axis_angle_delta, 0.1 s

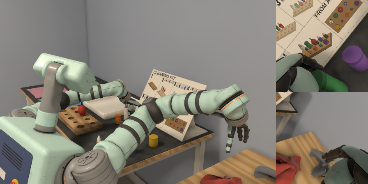R 527 -440 1032, 0 0 -100, 100 0 0, 81, tips 13 -10 103, 18 89 104, 3 90 105. L 734 213 863, 0 1 -100, -96 28 0, 34, tips 13 -13 105, 18 -60 105, 4 -60 106. Base. Camera -238 -751 1461, 68 66 -32, 70 -72 0

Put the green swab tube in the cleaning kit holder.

right position: 0.0 0.0 0.0; rotation: 0.04 -1.00 0.02 0.1
left position: 0.0 0.0 1.4; gripper: 1.7; thumb: 0.1 -1.6 -0.3; index: -0.1 0.8 -0.2; middle: 0.0 0.3 -0.2
